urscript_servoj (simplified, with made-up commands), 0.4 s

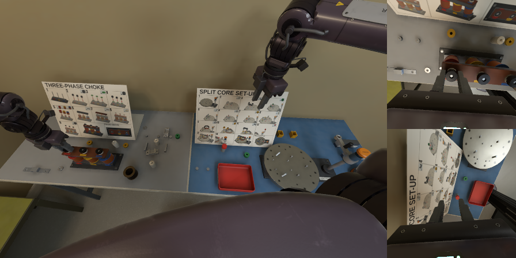R joints 136 61 -133 104 -84 20 36, 455 -355 313, 0 0 -100, -100 0 0, 33. L joints 90 53 -113 59 -70 12 -98, 547 465 128, 0 -1 -100, -28 -96 0, 27. Torso joints 867. Base. Camera 127 -17 707, 55 -14 -82, -24 -97 0
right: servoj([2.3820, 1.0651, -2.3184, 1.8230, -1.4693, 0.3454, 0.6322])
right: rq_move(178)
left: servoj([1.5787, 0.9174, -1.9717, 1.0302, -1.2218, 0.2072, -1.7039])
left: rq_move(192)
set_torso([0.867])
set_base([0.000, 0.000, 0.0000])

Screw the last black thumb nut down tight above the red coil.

right: servoj([2.3813, 1.0643, -2.3185, 1.8218, -1.4687, 0.3456, 0.6318])
left: servoj([1.5909, 0.9053, -2.0005, 1.0225, -1.2120, 0.2268, -1.8456])
left: rq_move(226)
